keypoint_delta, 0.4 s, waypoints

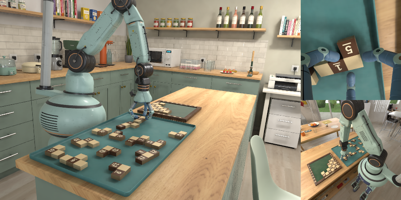R -24 379 1140, 1 100 -1, 96 -1 26, 46, tips 0 -31 133, 27 16 133, -27 16 132. Base. Camera 1245, 1 24 97, 100 -5 0

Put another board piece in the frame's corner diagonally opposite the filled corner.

R500500500510500502491500497t500504500i495497500m504498500 B500500500
